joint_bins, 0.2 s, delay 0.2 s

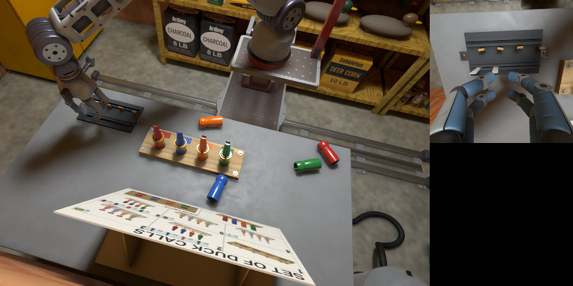R joints 43 49 67 -3 67 -131, 787 -475 945, -7 1 -100, 1 100 0, 19, tips 18 -18 147, 18 18 146, -18 17 146, -18 -18 146. Torso joints 399. Camera 1188 -26 1583, -52 -8 -85, -26 96 6

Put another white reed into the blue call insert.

128 129 127 127 129 129 40 128 128 128 128 128 128 128 128 128 128 128 128 128
